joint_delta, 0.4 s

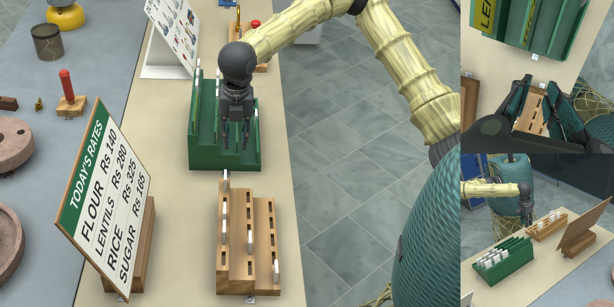R joints 128 48 70 115 -64 -89 -40, 628 -183 185, -1 -1 -100, -98 -20 1, 30. Torso joints 474. Camera 459 763 1027, 14 -72 -68, -98 -21 2

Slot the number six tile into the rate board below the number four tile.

R491418511478520535549500
